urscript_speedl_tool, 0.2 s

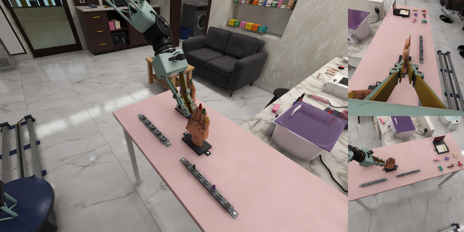R 74 419 532, 40 76 -50, -78 0 -63, 15. Camera 1395, 2 65 76, 100 -3 0

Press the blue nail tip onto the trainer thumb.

speedl(in_tool([0.039, 0.055, -0.113, 0.18, 0.02, -0.22]), a=5)
rq_move(175)
